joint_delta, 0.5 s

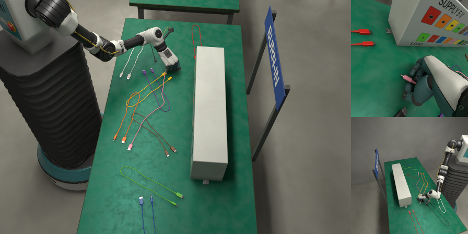R joints 24 5 50 -35 -74 108, 490 -388 -4, 13 -2 -99, -13 -99 0, 12, tips 17 28 107, 18 66 108, 7 44 74, -10 40 66, -22 39 60. Torso joints 439. Base. Camera -530 -1156 1344, 47 34 -82, 62 -79 3

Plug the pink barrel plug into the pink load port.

R506502478503514505501t500500500i500500500m500500500r500500500l500500499
